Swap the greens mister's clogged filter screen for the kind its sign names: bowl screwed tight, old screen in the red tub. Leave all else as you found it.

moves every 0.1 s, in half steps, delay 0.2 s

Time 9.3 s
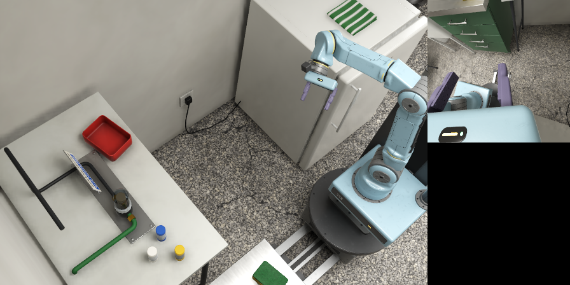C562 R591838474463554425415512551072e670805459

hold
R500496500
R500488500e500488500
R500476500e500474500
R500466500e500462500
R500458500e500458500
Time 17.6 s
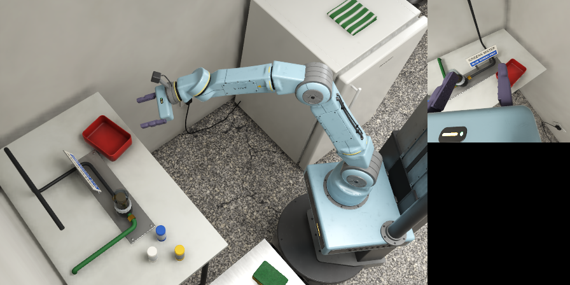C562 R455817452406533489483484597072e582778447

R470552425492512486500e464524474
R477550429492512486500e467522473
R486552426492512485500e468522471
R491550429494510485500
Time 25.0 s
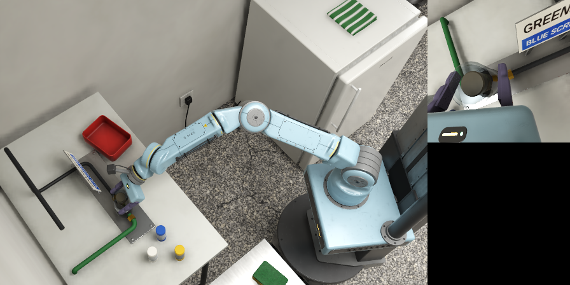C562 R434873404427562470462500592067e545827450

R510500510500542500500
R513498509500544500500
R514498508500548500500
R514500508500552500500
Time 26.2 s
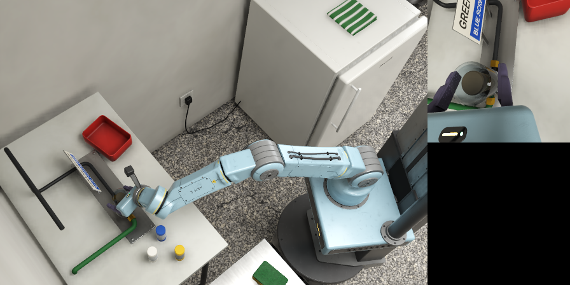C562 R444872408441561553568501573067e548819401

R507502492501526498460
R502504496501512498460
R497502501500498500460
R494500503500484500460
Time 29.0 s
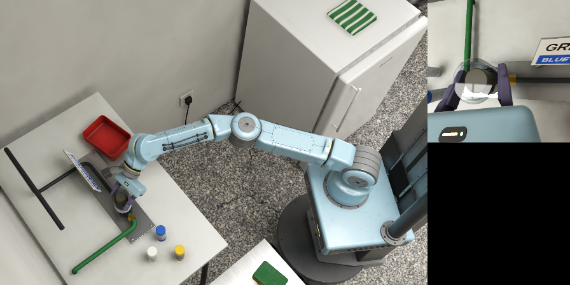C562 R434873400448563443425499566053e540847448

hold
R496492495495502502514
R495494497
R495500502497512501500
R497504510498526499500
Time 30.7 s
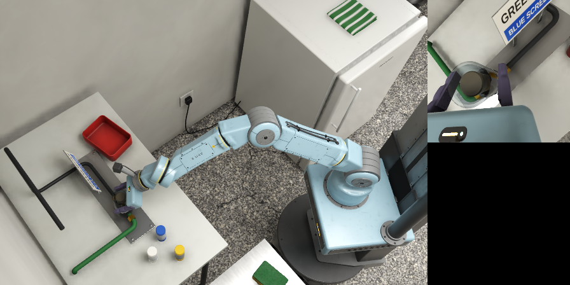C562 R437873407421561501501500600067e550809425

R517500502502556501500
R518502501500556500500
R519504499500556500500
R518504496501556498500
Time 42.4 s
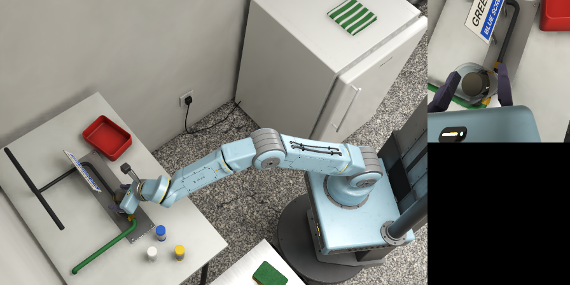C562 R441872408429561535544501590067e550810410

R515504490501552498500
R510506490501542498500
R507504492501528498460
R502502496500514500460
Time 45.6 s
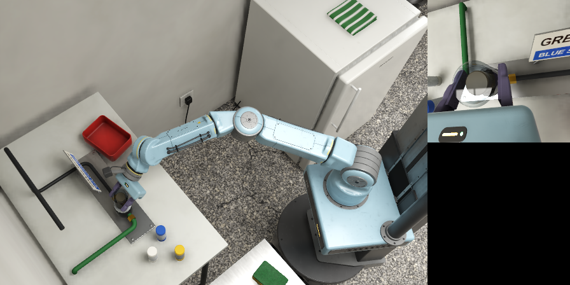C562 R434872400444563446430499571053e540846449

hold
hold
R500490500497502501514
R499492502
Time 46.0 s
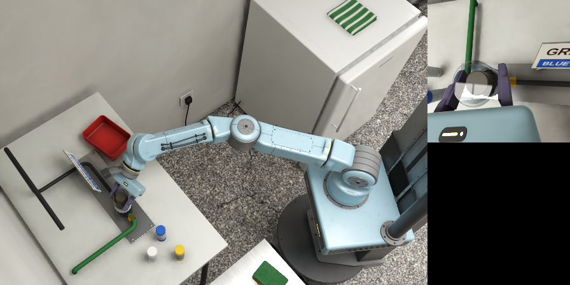C562 R434872400448562441425499566053e539847447

R497494505498512499500
R497506510499526497500
R500506516500540500500
R504504518500550500500
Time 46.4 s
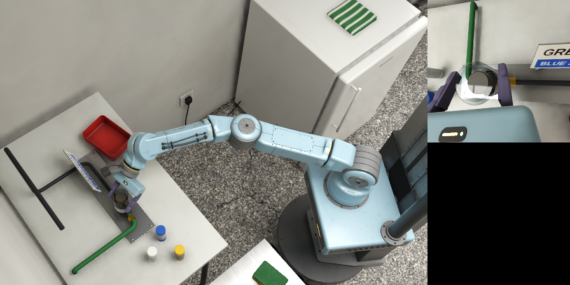C562 R433871400446562443427499568068e540846448

R508506515500548500500
R508504514500544500500
R509500512500542500500
R509498509500540500500
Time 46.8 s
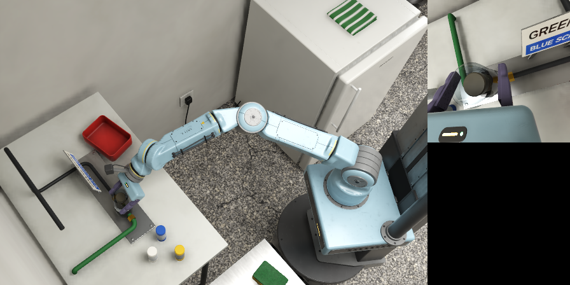C562 R434872403430562463453500588068e544833453

R509500509500540500500
R510502510501542498500
R513500509501544498500
R513498509500548500500
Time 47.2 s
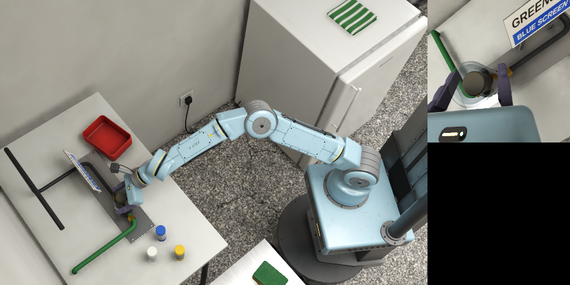C562 R436872406422561485481500598068e548815439

R514498508500552500500
R516500504502554501500
R516502504502556501500
R518502501500556500500
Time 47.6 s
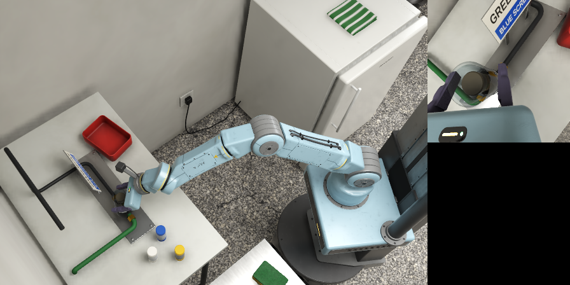C562 R439872408422562512516501599068e550808420

R519502499501556498500
R520504497501556498500
R515504492501556498500
R512504491501552498500
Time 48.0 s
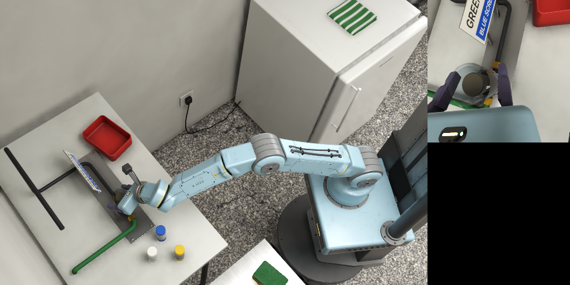C562 R442871408435561546558501581068e549815405

R508504489501542498500
R507504492501528498460
R504502497500514500460
R499502497500502500460
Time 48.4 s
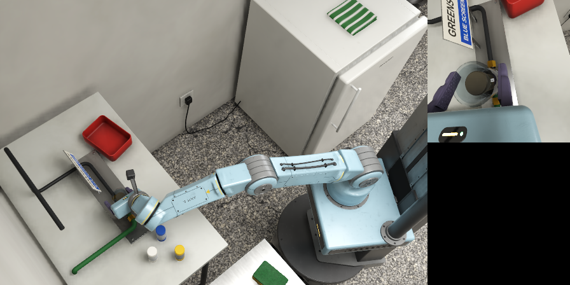C562 R445872407453561564581500559068e545827398

R495498502500488500460
R491500504500472500490
R486498504500458500490e517424539
R485498503500450500490
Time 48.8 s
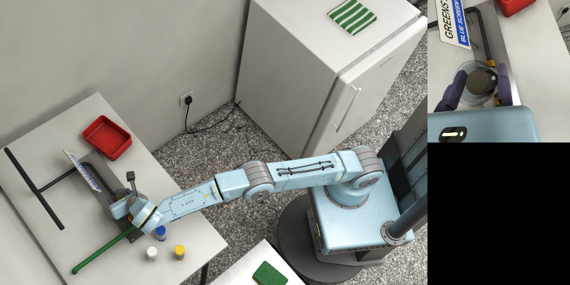C562 R445872406455561565582500557054e545830397

R483498502498446499500
R484496500499446497500
R482496499499444497500
R483496498498444499500
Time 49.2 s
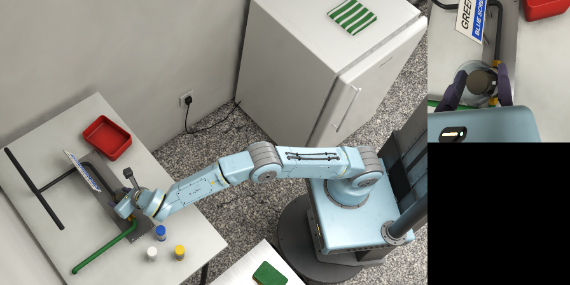C562 R442872407435561546558500581053e548815406

R484496496498444499500
R485496494499446497500
R486496492499448497500
R487496491498450499500
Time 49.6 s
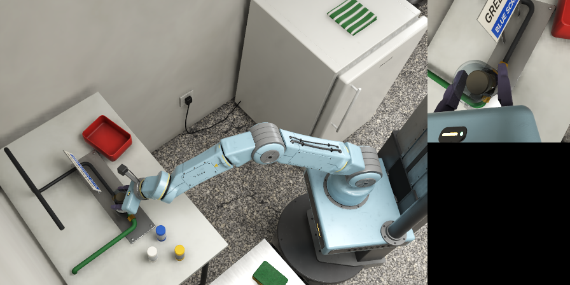C562 R438872406422561512515500599053e550809422

R490494490498454499500
R490494490498458499500
R491492488497460501500
R491492488497458501500
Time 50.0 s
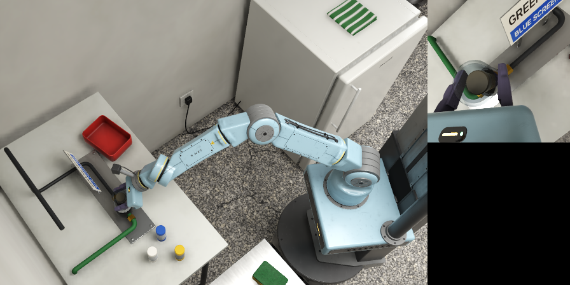C562 R436872404423562485480499598053e547817441

R492490486497458501500
R492488485496454503500
R492488485496450503500
R494488485495454502500
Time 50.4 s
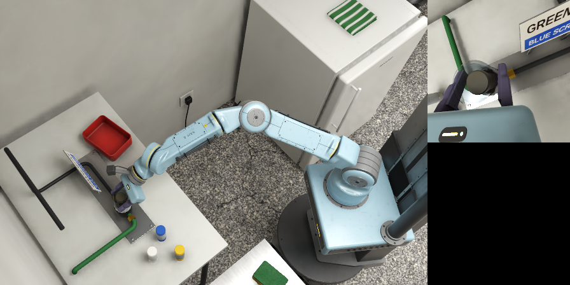C562 R435872403431563465454499589053e544830452

R496486486494464503500
R499488490494478503500
hold
R499488497
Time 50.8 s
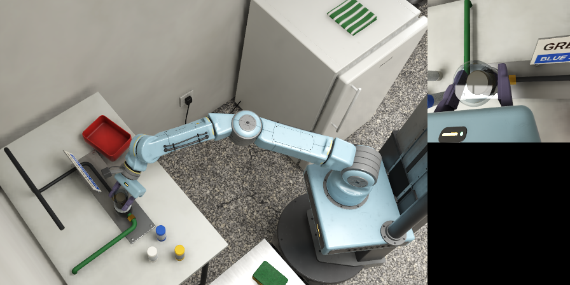C562 R434872400446563444428499569053e540845449

R499488497496500500500
hold
hold
R498488499496500500514
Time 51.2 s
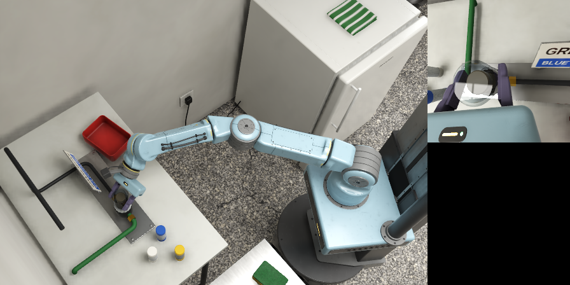C562 R434872400448563442425499566053e539847447

R498492499
R500496500496504500500
R499506506498514499500
R499504511500524500500
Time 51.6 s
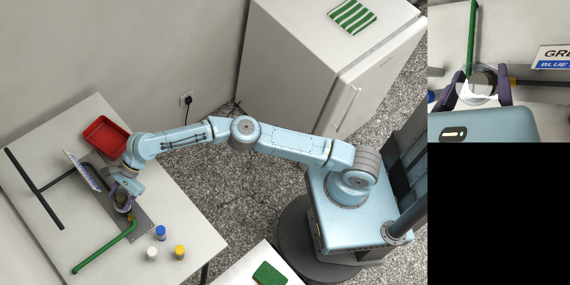C562 R433871400448562441425499566062e539847446

R499502515500538500500
R501504519500548500500
R507504517500548500500
R508502514500546500500
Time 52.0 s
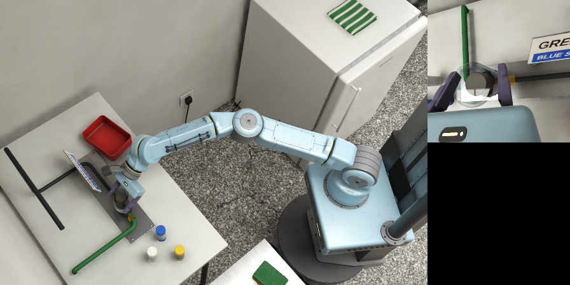C562 R433871402438562451438500578067e541842452

R510502510500542500500
R510500510500540500500
R509500512501540498500
R509500509501542498500
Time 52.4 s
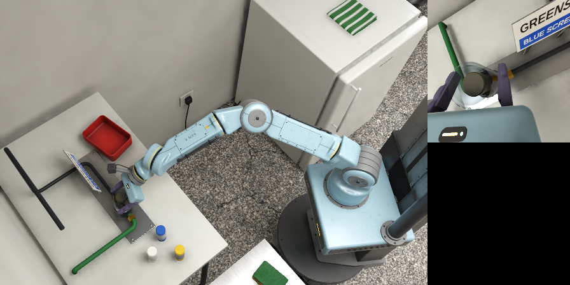C562 R435872404425561474467500594067e546823448

R511500508500546500500
R513498509502548501500
R516498509502552501500
R515500506500556500500
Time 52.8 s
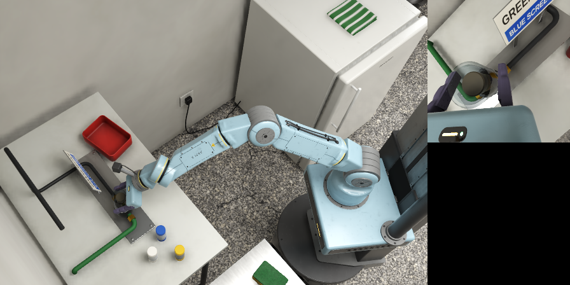C562 R437872407421562497497500600067e549810430

R517502502500556500500
R518502501501556498500
R519502499501556498500
R518504496501556498500
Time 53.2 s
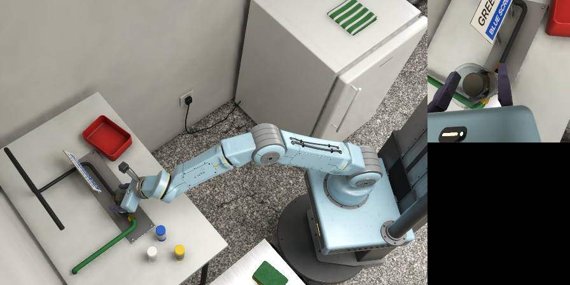C562 R440872408426561528536501593067e550809413

R517506493501556498500
R515506490501552498500
R509506491501540498500
R505504491501530498460
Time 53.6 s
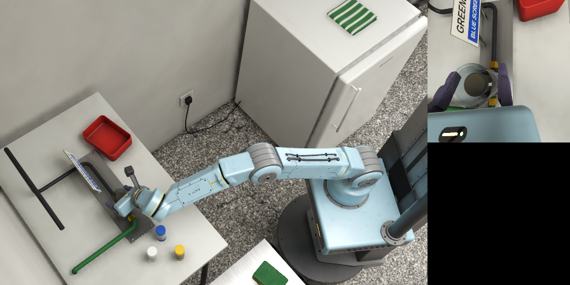C562 R444871408443561555570501571067e548818403

R502502496501514498460
R502502496500504500460
R501502498500500500490
R501502498500500500490
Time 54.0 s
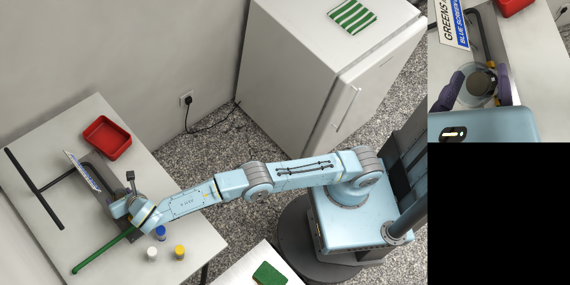C562 R445872407458561566584500554055e544832397

R501502498500500500490
R499502497500496500500
R496500500500484500500
R493500501500472500500
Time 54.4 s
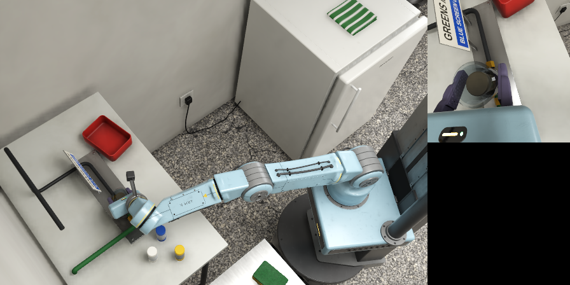C562 R445872407458561567585500553054e544833397

R487500502500458500500
R486498501498448499500
R484498500498444499500
R485498499498444499500
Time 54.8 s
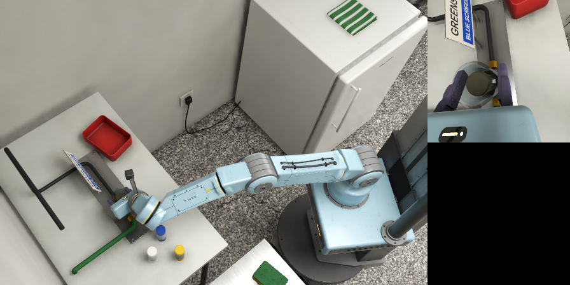C562 R443872407446561558573500568054e546822401

R486496497498444499500
R485496494499444497500
R485496494499444497500
R486496492499444497500
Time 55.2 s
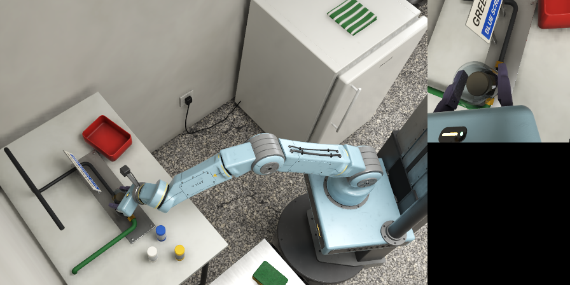C562 R440872407427561532540500592054e550811410

R489496492498448499500
R491496491498452499500
R492494489498456499500
R492494489498458499500
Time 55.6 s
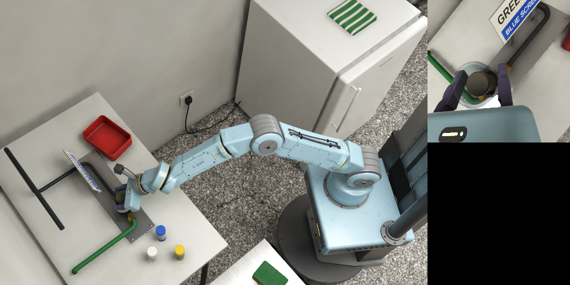C562 R437872406421561501501500600054e550809425

R495494488498458499500
R495492488497458501500
R495490488497458501500
R496488486497454501500
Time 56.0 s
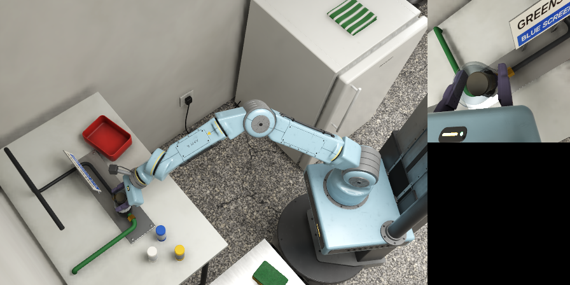C562 R435872404425562477469499595054e546820445

R495488484496450503500
R497486485495452502500
R500486488495462502500
R501488494496476500500
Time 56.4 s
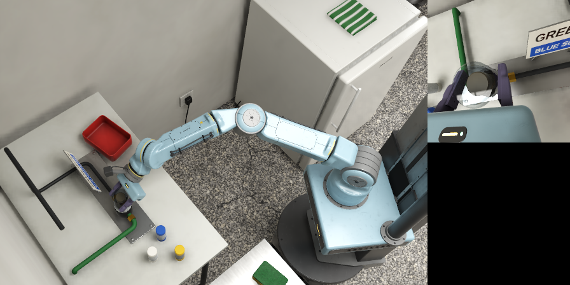C562 R434872401438563453439499579054e542839453

R502488496
hold
R502488501497500501500
R502488501
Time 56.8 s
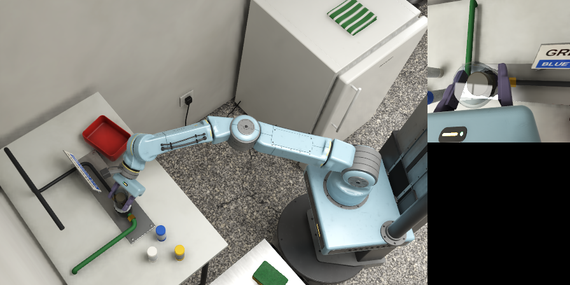C562 R433872399448562442425499566054e539847447

hold
R502490501497500501513
R501492503
R500498504498506499500
R498510508499518497500
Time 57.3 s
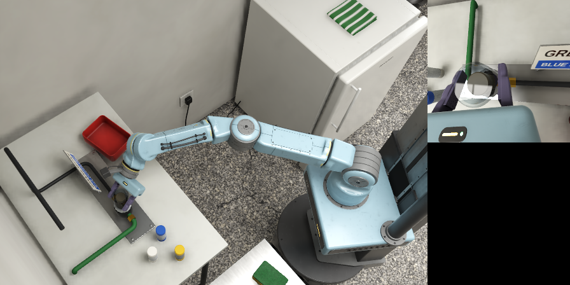C562 R433870400448562441425499566060e539847446

R500508512500532500500
R503506515500544500500
R505504516500550500500
R508502515500546500500
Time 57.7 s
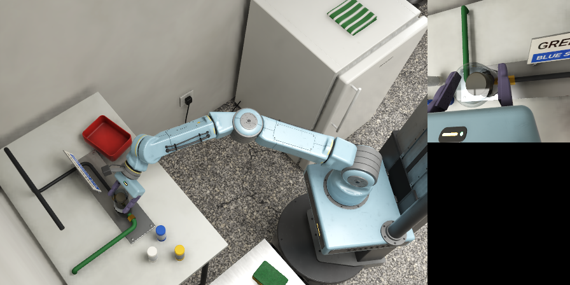C562 R433871402438562451438500578067e541843451

R509502512500542500500
R508502511500542500500
R509500509500542500500
R510500510501542498500
